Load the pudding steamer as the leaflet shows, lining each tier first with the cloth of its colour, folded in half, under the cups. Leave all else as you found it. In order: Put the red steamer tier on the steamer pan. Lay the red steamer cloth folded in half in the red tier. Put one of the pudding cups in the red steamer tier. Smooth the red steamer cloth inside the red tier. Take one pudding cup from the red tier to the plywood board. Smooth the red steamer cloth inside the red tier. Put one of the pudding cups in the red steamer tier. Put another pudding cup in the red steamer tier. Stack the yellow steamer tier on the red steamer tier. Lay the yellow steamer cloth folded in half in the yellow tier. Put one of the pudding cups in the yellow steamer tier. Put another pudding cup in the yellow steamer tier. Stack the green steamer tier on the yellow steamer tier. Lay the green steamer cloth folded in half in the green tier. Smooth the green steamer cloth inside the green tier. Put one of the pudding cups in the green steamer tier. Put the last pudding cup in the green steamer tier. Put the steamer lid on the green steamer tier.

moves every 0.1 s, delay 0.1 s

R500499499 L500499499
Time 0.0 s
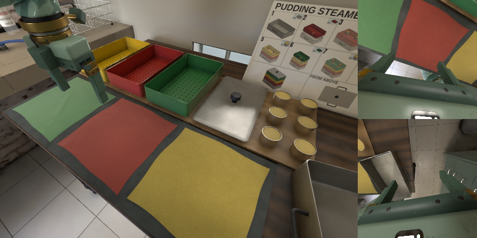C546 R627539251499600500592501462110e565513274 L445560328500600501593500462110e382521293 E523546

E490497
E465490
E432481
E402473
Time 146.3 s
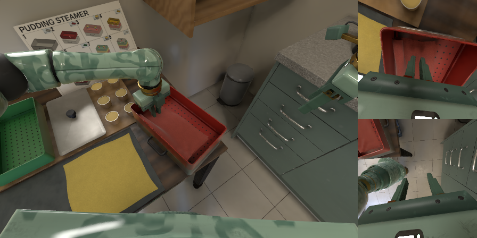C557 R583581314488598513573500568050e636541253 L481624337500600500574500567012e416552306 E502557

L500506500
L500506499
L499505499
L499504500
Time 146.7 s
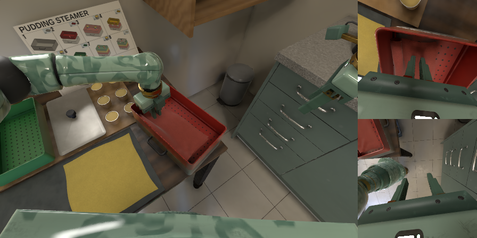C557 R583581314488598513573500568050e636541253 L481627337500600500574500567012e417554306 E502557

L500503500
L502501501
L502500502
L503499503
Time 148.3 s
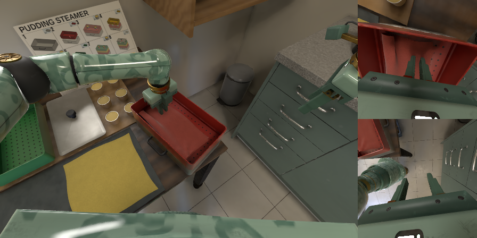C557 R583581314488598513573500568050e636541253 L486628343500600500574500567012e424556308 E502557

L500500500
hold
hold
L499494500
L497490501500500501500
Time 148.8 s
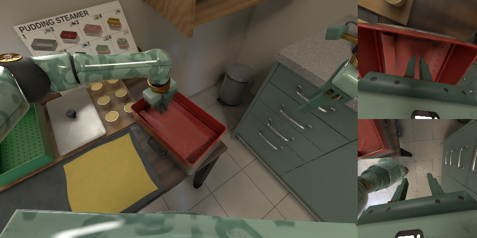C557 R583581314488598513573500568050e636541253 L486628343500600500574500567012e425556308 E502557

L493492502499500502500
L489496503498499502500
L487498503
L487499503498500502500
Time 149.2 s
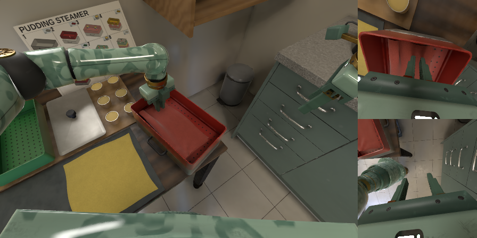C557 R583581314488598513573500568050e636541253 L483625344498600498574502567012e423553308 E502557

L492500501
L497502500
L499504500
L500504500
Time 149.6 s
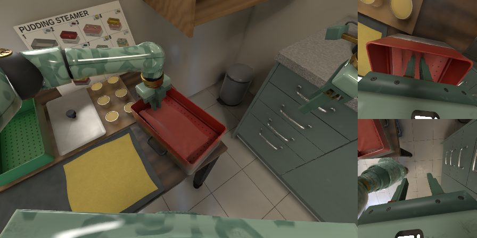C557 R583581314488598513573500568050e636541253 L480625345497600497574505567012e422553308 E502557

L500504499
L500504499
L500503500
L500502500
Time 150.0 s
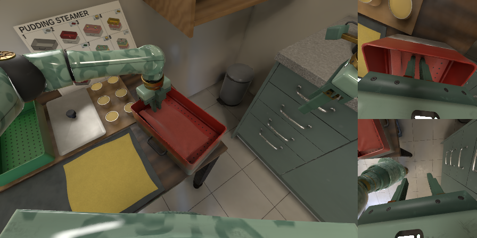C557 R583581314488598513573500568050e636541253 L480627345497600497574505567012e423554308 E502557

L499500499
L498500498500500500507
L498500498
L498499498500500500512
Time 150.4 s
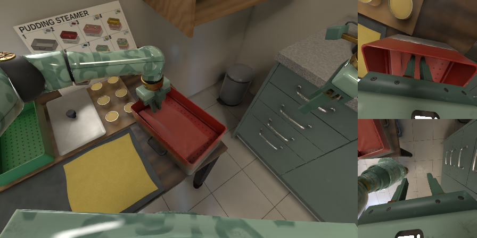C557 R583581314488598513573500568050e636541253 L480628344497600497574505567019e422555307 E502557

L498500498
L498500498500500500507
L498500498
L498500498500500500506
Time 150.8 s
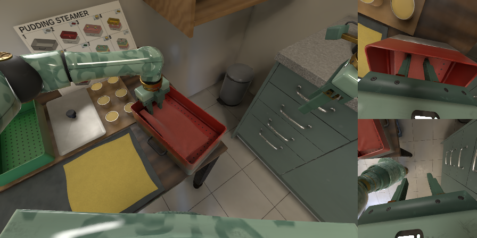C557 R583581314488598513573500568050e636541253 L479628344497600497574505567032e421555307 E502557

L498500498
L497500498500500500507
L497500497
L498500498500500500507
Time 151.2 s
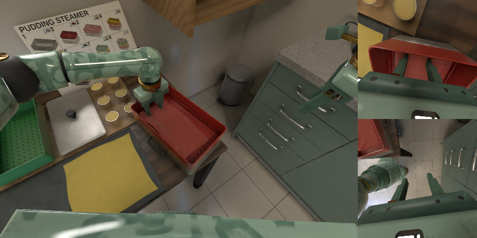C557 R583581314488598513573500568050e636541253 L478628343497600497574504567045e420555307 E502557

L498500498
L498500498500500500506
L498500498
L498500498500500500507
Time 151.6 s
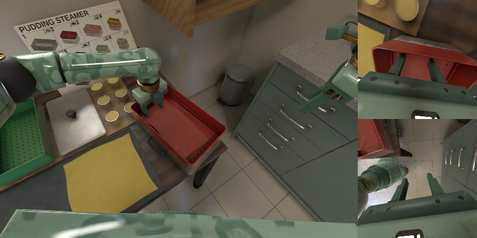C557 R583581314488598513573500568050e636541253 L477628342497600497574504567058e419554307 E502557

L498500498
L498500498500500500507
L498500498
hold
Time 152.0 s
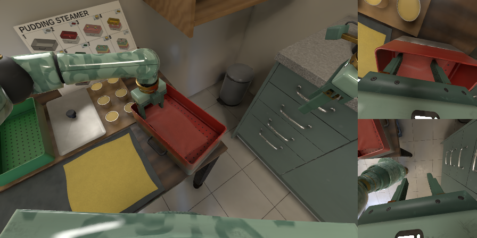C557 R583581314488598513573500568050e636541253 L476628342497600498574504567072e418554306 E502557

hold
hold
L501492499
L503485496499500500497
L510485490500501500500
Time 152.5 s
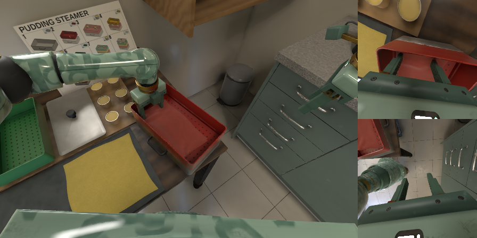C557 R583581314488598513573500568050e636541253 L476626341497600498574504567072e417553306 E502557

L518489482501503499497
L524492477501503499500
L526494476501503499497
L526496475501503499500
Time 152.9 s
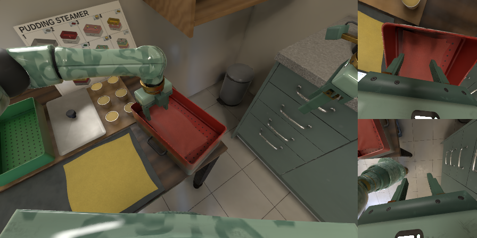C557 R583581314488598513573500568050e636541253 L483621334498600499576502565067e419551307 E502557

L526497475501503498500
L526499475501504499500
L526502474500504500500
L526503474499503500500
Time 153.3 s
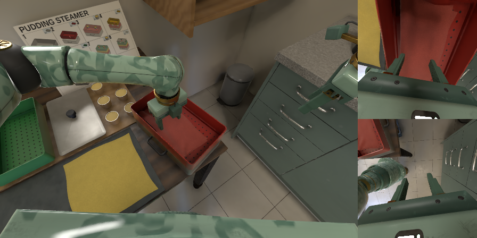C557 R583581314488598513573500568050e636541253 L495620324500600501579500561064e425550309 E502557

L524504475500503500500
L521504478
L518504481500502499500
L512507488
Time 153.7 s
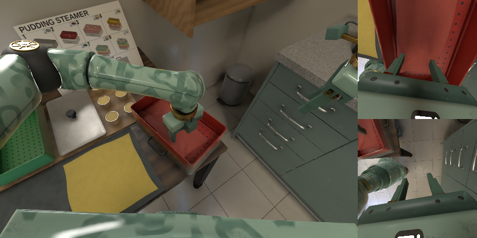C557 R583581314488598513573500568050e636541253 L506622313499600501582500557064e435551310 E502557

L505509494
L501507498
L500504499
L500503499
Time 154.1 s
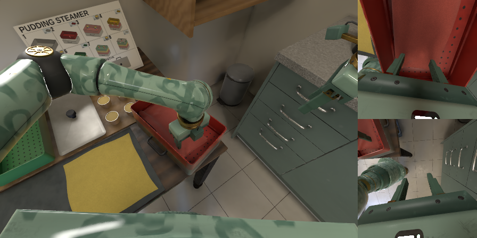C557 R583581314488598513573500568050e636541253 L509625309500600500583500556064e438554310 E502557

L500504500
L500504500
L500503500
L500502500
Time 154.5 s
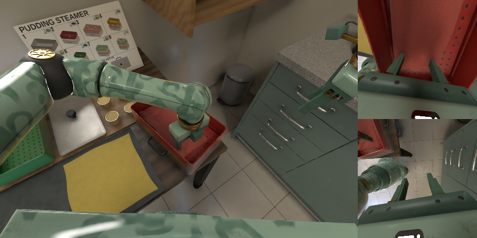C557 R583581314488598513573500568050e636541253 L509627309500600500583500556064e438555310 E502557

L500502500
L501501500
L502500500
L504500501
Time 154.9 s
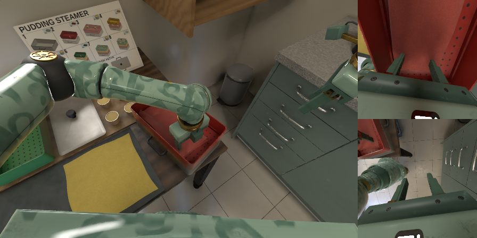C557 R583581314488598513573500568050e636541253 L510628310500600500583500556064e439555310 E502557

L505500501
L506500501
L506500502
L505500502
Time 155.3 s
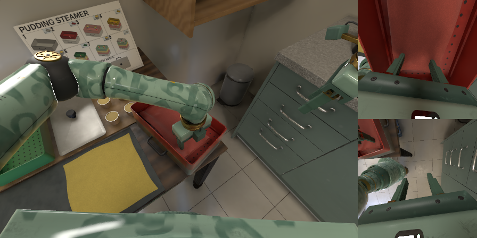C557 R583581314488598513573500568050e636541253 L512628310500600500583500556064e441556310 E502557

L504500501
L503500501e503504499
L502500501
L501500500
